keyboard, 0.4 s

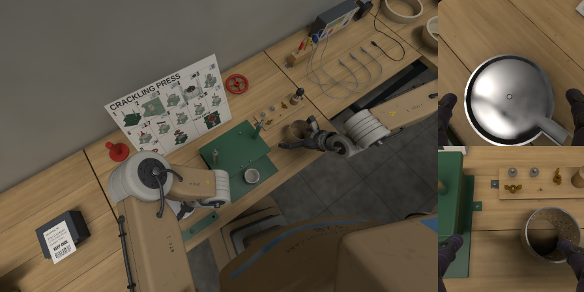R 303 727 297, -25 87 43, 86 0 51, 114, tips 0 -66 146, 0 65 147. L -139 795 73, -45 89 5, 11 0 99, 126, tips 0 75 146, 0 -74 147. Base. Camera 855, 1 94 34, 100 -1 0

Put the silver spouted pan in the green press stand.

R> d44 f3 w42 e6 L> f2
